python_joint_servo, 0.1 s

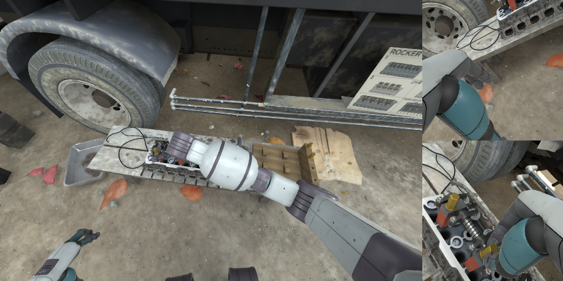R joints 67 18 -60 106 7 -80 50, 664 106 521, 0 -1 -100, 97 23 0, 2, tips 20 42 153, 25 73 155, 9 56 87. L joints -28 31 25 135 30 -37 10, 282 423 493, 0 0 -100, -100 0 0, 119, tips 21 13 152, 30 -130 154, 6 -130 154. Torso joints 253. Base. Head -6 55. Camera 257 -7 1189, 57 -6 -82, -10 -100 0
right.servo_j([1.177, 0.306, -1.054, 1.842, 0.114, -1.402, 0.880])
right.gripper.move(0.002)
right.move_thumb(0.020, 0.042, 0.153)
right.move_index(0.025, 0.073, 0.155)
right.move_middle(0.009, 0.056, 0.087)
left.servo_j([-0.494, 0.536, 0.432, 2.354, 0.528, -0.650, 0.175])
left.gripper.move(0.119)
left.move_thumb(0.021, 0.013, 0.152)
left.move_index(0.030, -0.130, 0.154)
left.move_middle(0.006, -0.130, 0.154)
torso.move(0.253)
base.move(0.000, 0.000, 0.000)
head.move(-0.100, 0.965)

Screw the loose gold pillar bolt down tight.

right.servo_j([1.177, 0.306, -1.054, 1.842, 0.114, -1.403, 0.880])
right.gripper.move(0.000)
right.move_thumb(0.025, 0.042, 0.152)
right.move_index(0.024, 0.074, 0.154)
right.move_middle(0.009, 0.056, 0.086)
base.move(0.000, 0.000, -0.001)
